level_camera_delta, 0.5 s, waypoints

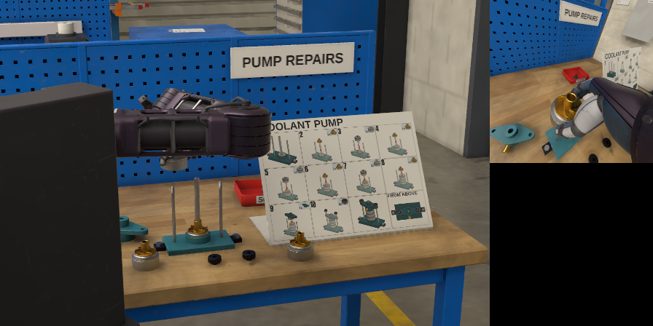R -159 490 1621, -37 87 32, 65 0 76, 53, tips 13 7 105, 20 72 105, 5 72 105, -8 36 47, -18 35 43. Base. Camera 712, 0 30 96, 100 0 0

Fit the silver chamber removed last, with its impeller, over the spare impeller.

R508501503500510500485t503526496i499488499m500487498r500500500l500500500 B500500500
